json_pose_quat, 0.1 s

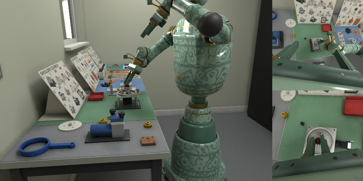R 502 -22 965, 56 4 -83, 9 -100 1, 17. L 421 108 1250, 52 -41 -75, -55 -83 7, 110. Base. Camera 821 1164 1268, -29 -92 -28, -95 31 -3
{"right": {"position": [0.502, -0.022, 0.965], "rotation": [0.007, -0.955, -0.045, -0.292], "gripper": 0.017}, "left": {"position": [0.421, 0.108, 1.250], "rotation": [0.135, 0.899, -0.257, 0.329], "gripper": 0.110}, "base": [0.000, 0.000, 0.000]}

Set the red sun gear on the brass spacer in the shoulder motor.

{"right": {"position": [0.502, -0.022, 0.960], "gripper": 0.000}}
